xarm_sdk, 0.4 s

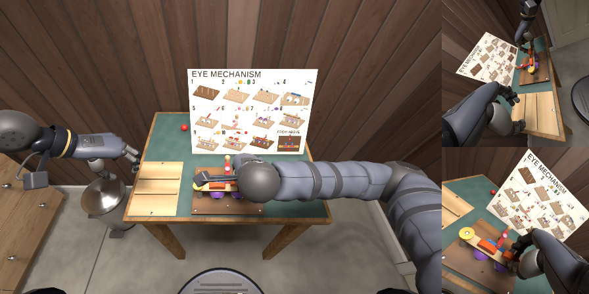R 392 -50 974, 0 -1 -100, 100 -1 0, 9, tips 15 34 124, 24 59 125, 6 58 125, -10 42 56, -22 41 51. L 387 253 1034, 0 -1 -100, -50 87 0, 37, tips 15 -21 125, 23 -72 125, 6 -73 126, -10 -41 66, -21 -39 59. Base. Head 0 52. Camera 125 1 1474, 61 0 -79, 0 -100 0
right.set_servo_cartesian([392.3, -50.5, 973.7, -180.0, 0.4, 89.5])
right.set_gripper_position(80)
right.move_thumb(15.0, 34.1, 124.2)
right.move_index(24.0, 58.6, 124.9)
right.move_middle(6.0, 57.6, 125.2)
right.move_ring(-9.9, 41.8, 56.3)
right.move_little(-21.6, 41.5, 51.0)
left.set_servo_cartesian([387.0, 252.7, 1033.9, -179.7, -0.2, -149.9])
left.set_gripper_position(326)
left.move_thumb(15.1, -20.9, 124.7)
left.move_index(23.5, -72.3, 125.2)
left.move_middle(6.4, -73.0, 125.6)
left.move_ring(-9.7, -40.5, 66.4)
left.move_little(-21.5, -39.1, 59.3)
base.move(0.0, 0.0, 0.0)
head.move(0.1, 52.1)

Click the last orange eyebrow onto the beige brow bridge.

right.set_servo_cartesian([392.4, -51.3, 966.6, -179.7, 0.3, 89.5])
right.set_gripper_position(0)
right.move_thumb(16.7, 50.7, 118.2)
right.move_index(22.7, 51.5, 122.3)
right.move_middle(5.5, 48.6, 121.2)
right.move_ring(-10.0, 43.2, 55.6)
right.move_little(-21.3, 41.5, 50.9)
left.set_servo_cartesian([387.1, 252.2, 1034.0, -179.7, -0.1, -149.9])
left.set_gripper_position(327)
left.move_thumb(15.3, -20.8, 124.7)
left.move_index(23.6, -72.7, 125.6)
left.move_middle(6.4, -73.2, 125.7)
left.move_ring(-10.5, -40.6, 65.9)
left.move_little(-20.7, -39.3, 59.8)
head.move(0.0, 52.0)
